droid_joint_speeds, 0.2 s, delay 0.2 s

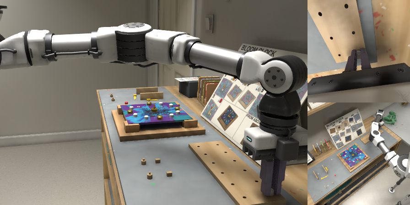R joints 31 94 100 58 81 83 32, 580 -572 857, 0 -1 -100, 87 -49 0, 11. Torso joints 616. Base. Camera 42 -823 1182, 65 71 -27, 74 -67 0

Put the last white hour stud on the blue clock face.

[-0.23, 0.13, -0.06, 0.31, -0.05, 0.06, -0.08, 1.00, 0.000, 0.000, 0.000, 0.00]
